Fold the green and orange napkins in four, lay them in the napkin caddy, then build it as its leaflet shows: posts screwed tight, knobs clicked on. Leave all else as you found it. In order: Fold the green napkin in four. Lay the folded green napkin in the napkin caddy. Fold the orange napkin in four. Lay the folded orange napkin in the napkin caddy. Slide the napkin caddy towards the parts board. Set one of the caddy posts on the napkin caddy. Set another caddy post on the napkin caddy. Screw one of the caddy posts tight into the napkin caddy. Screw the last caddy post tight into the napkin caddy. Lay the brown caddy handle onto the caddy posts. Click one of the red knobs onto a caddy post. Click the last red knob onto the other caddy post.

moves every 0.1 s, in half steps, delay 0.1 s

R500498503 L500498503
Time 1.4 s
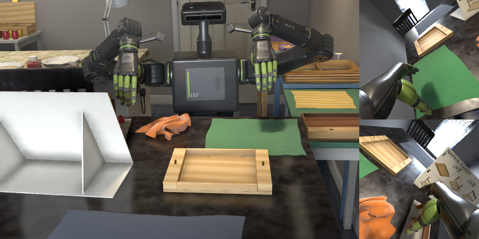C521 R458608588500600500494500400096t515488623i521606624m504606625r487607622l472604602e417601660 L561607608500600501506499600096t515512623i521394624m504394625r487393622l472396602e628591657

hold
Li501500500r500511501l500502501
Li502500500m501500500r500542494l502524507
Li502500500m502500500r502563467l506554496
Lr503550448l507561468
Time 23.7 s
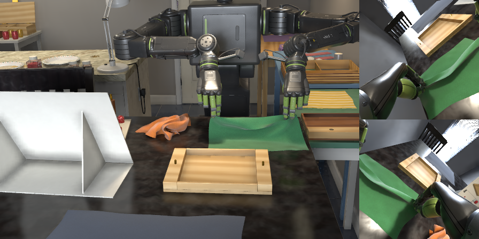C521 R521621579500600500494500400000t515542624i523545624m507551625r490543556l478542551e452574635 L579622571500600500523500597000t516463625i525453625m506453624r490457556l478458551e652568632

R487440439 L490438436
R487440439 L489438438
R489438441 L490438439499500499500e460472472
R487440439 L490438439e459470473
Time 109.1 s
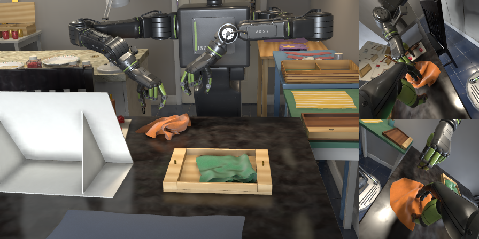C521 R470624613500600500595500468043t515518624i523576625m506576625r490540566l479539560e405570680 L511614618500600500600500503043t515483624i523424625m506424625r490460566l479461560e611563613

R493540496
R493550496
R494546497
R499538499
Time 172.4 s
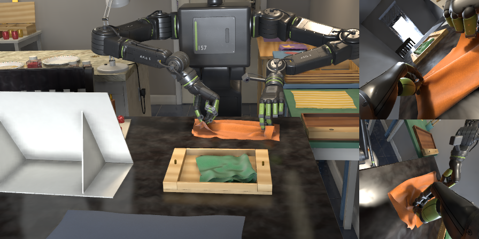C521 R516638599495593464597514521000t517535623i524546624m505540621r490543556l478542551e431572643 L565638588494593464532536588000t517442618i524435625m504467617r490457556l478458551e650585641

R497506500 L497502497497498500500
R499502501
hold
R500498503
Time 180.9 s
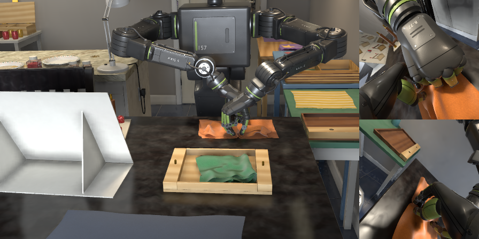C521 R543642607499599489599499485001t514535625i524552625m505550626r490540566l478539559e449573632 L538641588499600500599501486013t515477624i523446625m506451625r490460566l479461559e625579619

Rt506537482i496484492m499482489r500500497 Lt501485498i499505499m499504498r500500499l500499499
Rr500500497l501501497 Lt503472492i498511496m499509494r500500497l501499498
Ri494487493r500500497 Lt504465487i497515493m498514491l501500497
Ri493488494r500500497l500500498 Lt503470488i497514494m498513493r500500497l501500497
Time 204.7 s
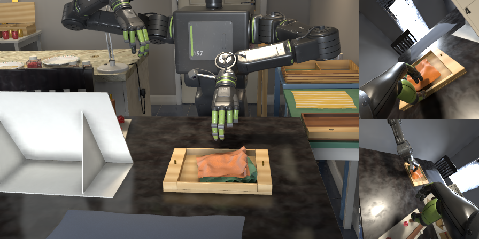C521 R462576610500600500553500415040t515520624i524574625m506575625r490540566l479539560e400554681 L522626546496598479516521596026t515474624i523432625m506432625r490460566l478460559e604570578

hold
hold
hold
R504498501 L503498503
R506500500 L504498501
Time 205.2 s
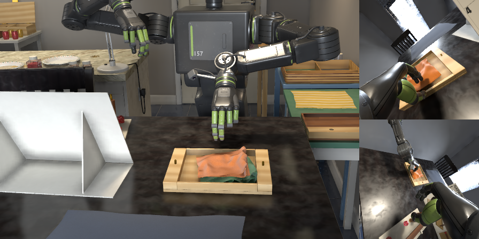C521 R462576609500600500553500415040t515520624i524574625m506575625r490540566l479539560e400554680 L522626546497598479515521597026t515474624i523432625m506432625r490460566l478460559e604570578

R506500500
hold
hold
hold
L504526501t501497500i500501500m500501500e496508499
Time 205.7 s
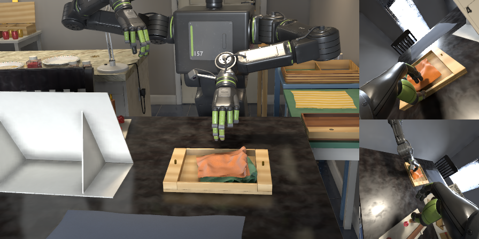C521 R463576609500600500553500415040t515520624i524574625m506575625r490540566l479539560e400554680 L523626546497598479515521597026t515474624i523432625m506432625r490460566l478460559e604570578

L506552503t501487497i500506499m500505499r500500498l501500499e496520499
Re501496501 L506554503t501495499i500502500m500502500r500500499l501500500
L503538503t501487496i499507498m500506498r500500498l501500499
L501518501t500500501i500501500m500501500r500500501l500500501
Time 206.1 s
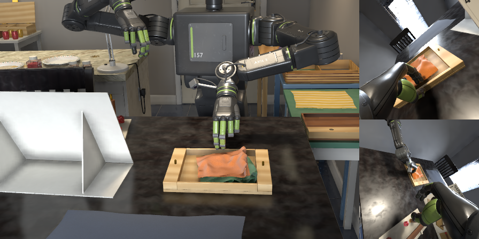C521 R463576609500600500553500415040t515520624i524574625m506575625r490540566l479539560e400554680 L523635546497598479515521597015t516466623i523436625m506435624r490460565l479460559e603574578

L503508503t500493498i500505499m500504499r500500498l500500499
Lt499509502i501497501m500498501r500500501l500500501
Lt499508502m500498501
Lt499502502i500502501m500502501
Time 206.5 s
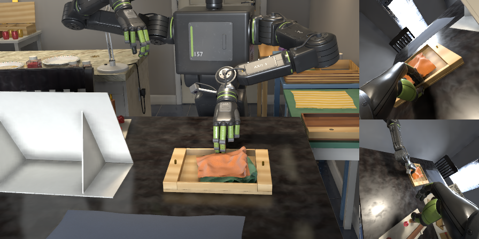C521 R463576609500600500553500415040t515520624i524574625m506575625r490540566l479539560e400554680 L523637546497598479515521597008t516462622i523439624m506438624r490460564l479460558e603575578

Lt500498501i500503501m500503501
Lt500495500i500505500m500504500
Lt500495500i500506500m500505500
Lt500495500i500506500m500505500
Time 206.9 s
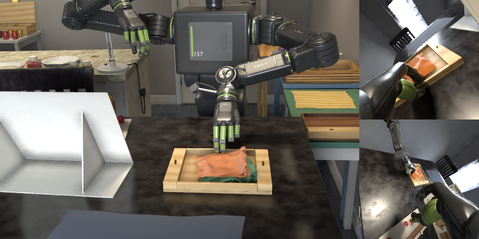C521 R463576609500600500553500415040t515520624i524574625m506575625r490540566l479539560e400554680 L523637546497598479515521597009t515465624i524440626m506440625r490460566l479461559e603575578

Lt500496500i500501499m499500500
Lt500496500m500499500
Lt501489496i498510497m500507497r500500499l500500499
Lt503477490i497517495m499514494r500500497l500500497
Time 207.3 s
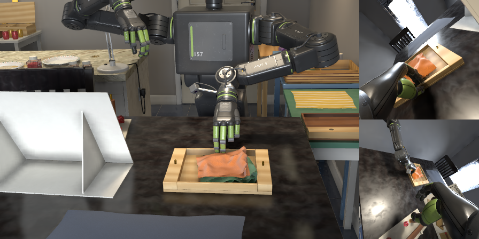C521 R463576609500600500553500415040t515520624i524574625m506575625r490540566l479539560e400554680 L523637546497598479515521597005t515461625i524441626m506441626r490460566l479461559e603575578

Lt504469483i496521492m499518491
Lr500500497l501500497
Li495520492r500500497l501499498
Ll501499498
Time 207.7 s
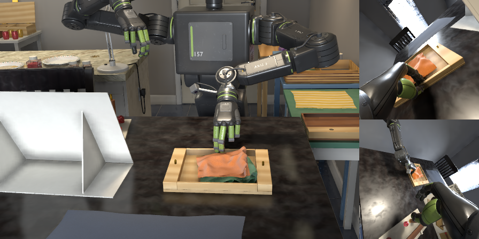C521 R463576609500600500553500415040t515520624i524574625m506575625r490540566l479539560e400554680 L524637546497598479515521597001t516459624i526444626m510443625r490460563l479460556e603575578

Li492519492r500500497l500500498
hold
L499498507m495515492r500499497l500500498
L497498520
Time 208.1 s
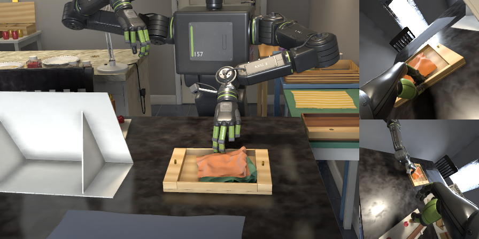C521 R463576609500600500553500415040t515520624i524574625m506575625r490540566l479539560e400554680 L524637546497598479514521597001t517460624i530444626m510444625r490460559l479460554e603575578

L496498533
L494498548t503469484i490520491m500516492r499499498l500499499
L494498559
L493498564
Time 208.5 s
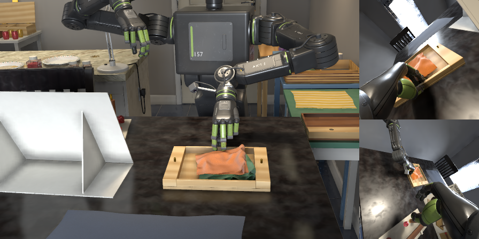C521 R463576609500600500553500415040t515520624i524574625m506575625r490540566l479539560e400554681 L523637553497598479514521597001t515459623i525443627m506443626r490458557l479459552e602576577

L494496562
L494496562e476504496
L493496561e470504496
L494496559500498500500e472508494
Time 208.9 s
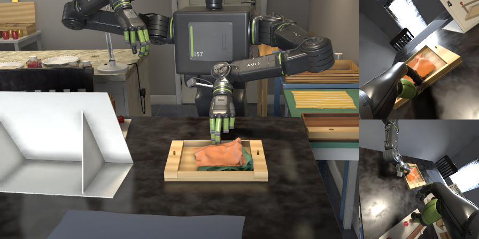C521 R463576609500600500553500415040t515520624i524574625m506575625r490540566l479539560e400554681 L521637565497598479515521597001t515459623i522443627m508443626r490458556l478459552e597578576

L494496559t503471485i498522490r500499499l500499499e467512496
L494496562e465512496
L496496561
L497496551
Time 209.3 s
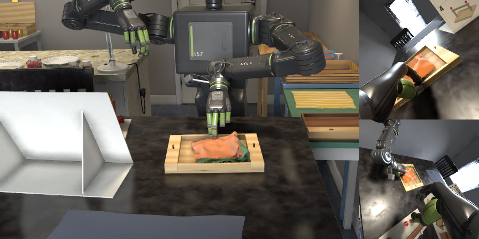C521 R463577609500600500553500415040t515520624i524574625m506575625r490540566l479539560e400554680 L520637577497598479514521597001t515459623i519443626m508443626r490457555l478458551e590581576

L497496540
L499498521
hold
L503496503t502471485
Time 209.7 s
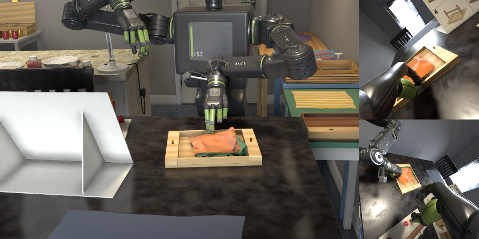C521 R462576609500600500553500415040t515520624i524574625m506575625r490540566l479539560e400554680 L519637584497598479514521597000t515459623i519443626m508444626r490457555l478458551e586583576

hold
Lt501478490i501518493m498512494
Lt500492497i501506498m499504498
Lt500501500i499499500m500499500
Lt500503500i498497500m501497500
Lt500504500i498496500m501495500
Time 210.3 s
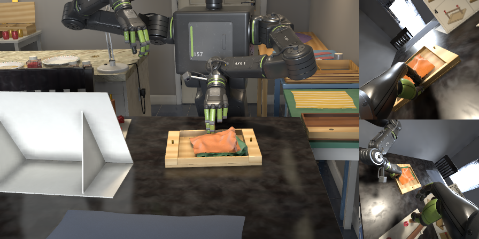C521 R463576609500600500553500415040t515520624i524574625m506575625r490540566l479539560e400554680 L519637584497598479514521597004t515461624i520441627m507442626r490457555l478458551e586583576

Lt500510500i501493499m500493499r500500503l500502503
Lr500501504l501503505
Lt500506500i503497499m499497500r500502507l501503505
Lm499500500r500501503l501501504
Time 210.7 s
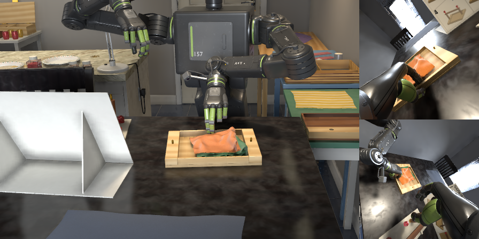C521 R462576609500600500553500415040t515520624i524574625m506575625r490540566l479539560e400554680 L519637584497598479514521597020t515470624i520435626m507435625r490458559l478460554e586583576

Li503501500r500500502l500500504
Lr500500502
Lt500500501
Lr500500502l501500501
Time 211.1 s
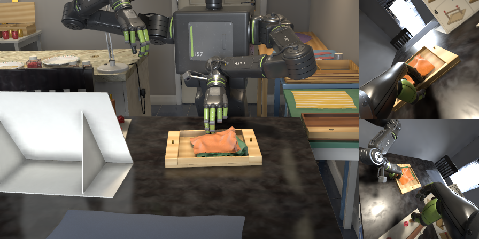C521 R462576609500600500553500415040t515520624i524574625m506575625r490540566l479539560e400554680 L519637584497598479514521597020t515471624i524436626m506435625r490459563l478461559e586583576

Rt500499500i500501500m500501500 L503496500t500507500i500493500m500494500r500500502
L501482501t500510500i500490500m500490500r500500502
L501466501e501476496
R501496501 L501450501501502501500e499444496
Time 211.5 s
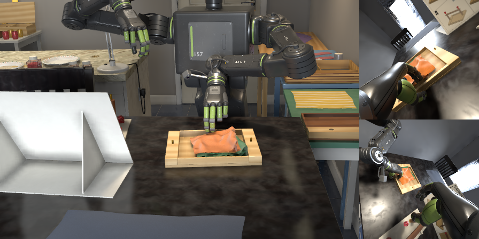C521 R463576609500600500553500415041t515519624i524575625m506575625r490540566l479539560e400554680 L519635584497598479514521597035t515478624i524428626m506428625r490459565l479461560e586582576

R496496501500502500500e500502500 L499438501m500499500e496416496
R482496504e497508514 L493434504503508500500e497412500
R466496506500504500500 L484436507506516497500e503434506
R446494508500506500500 L475436508506524497500r500501501e511450506
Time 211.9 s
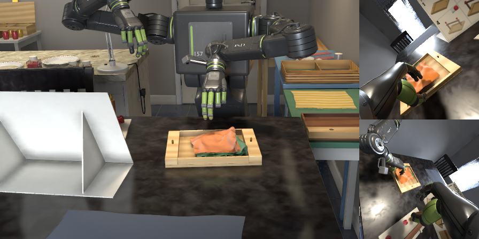C521 R459576609500600500552500414041t515519624i524575625m506575625r490540566l479539560e400554682 L518622584496598481519520596040t515481625i524426626m506426625r490459565l479461560e586567575

R432492508499508501500 L467438510508530497500
R425490510499508501500 L465438510508532497500
R421490508500508500500 L462440510508534497500
R424490508500508500500 L453444510508536497500
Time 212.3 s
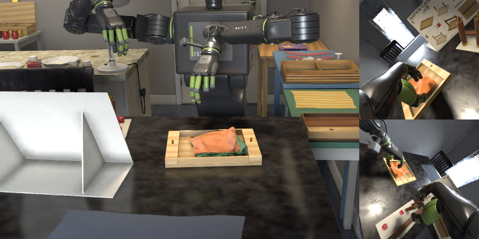C521 R442575611501600499546499411041t515519624i524575625m506576625r490540566l479539560e399561691 L509607587495599488543513589040t515481625i524426626m506426625r490460566l479461560e589556577

R429492508501508501500 L445450510508536497500
R438494508501506501500 L429458511507536496500
R446496506499506501500 L418466511504536496500e449484503
R452498506499506501500 L409472511503536497500e439488504
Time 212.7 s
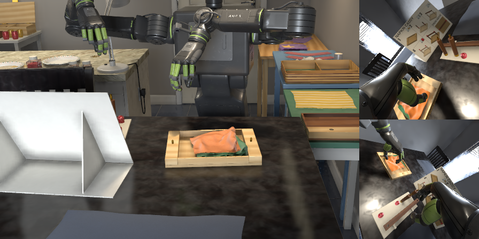C521 R427574613501600500542499409041t515519624i524575625m506576625r490540566l479539560e399564696 L494599589497600495566506575040t515481625i524426626m506426625r490460566l479461560e582552577

R455498506 L407472511503536497500e435494505
R455496506501504501500 L407474511504536496500
R458496506501506501500 L407476511503536497500
R466496506 L405484510503534497500
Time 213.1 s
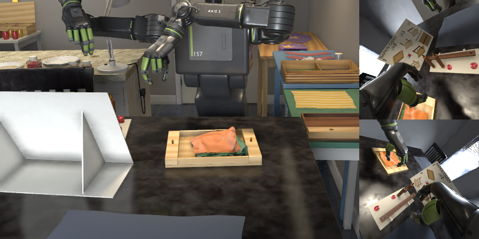C521 R418574614500600500539500408041t515519624i524575625m506576625r490540566l479539560e399564697 L475594591499600498582502557040t515481625i524426626m506426625r490460566l479461560e570551579

R476498504499502501500 L402494507501530499500e418508522
R487498501 L400504504500528500500e418496531
R496496501500502500500 L400510501499524501500e415502537
L414512498499518501500e422518535
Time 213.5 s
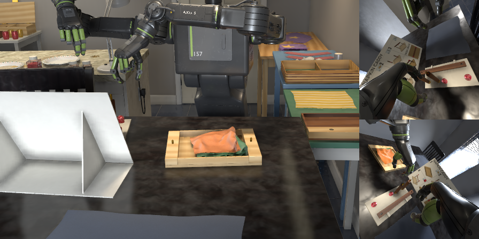C521 R413574614500600500537500407041t515519624i524575625m506576625r490540566l479539560e399565698 L453593592501600500593499537040t515481625i524426626m506426625r490460566l479461560e553552583

L435512500499514501500e438522531
L467506498499508501500e465512518
hold
hold
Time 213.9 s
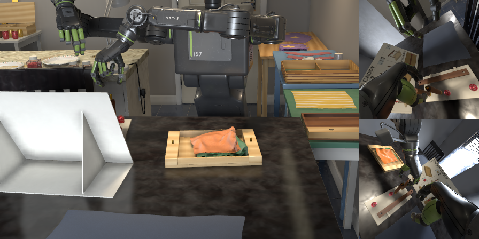C521 R412574614500600500537500407041t515519624i524575625m506576625r490540566l479539560e399565698 L441595592501600500596500528040t515481625i524426626m506426625r490460566l479461560e540554589

L504500501
L501504501
L500528500
L500552497
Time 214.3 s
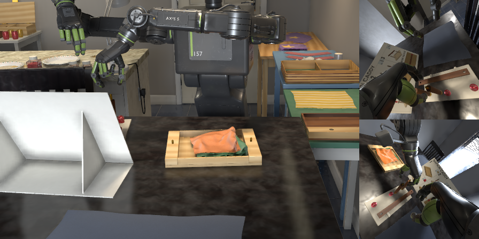C521 R413574614500600500537500407041t515519624i524575625m506576625r490540566l479539560e399565698 L441596592500600500596500529040t515481625i524426626m506426625r490460566l479461560e540555589

R504498501 L501556499
L503548500
L504544501
L504540501
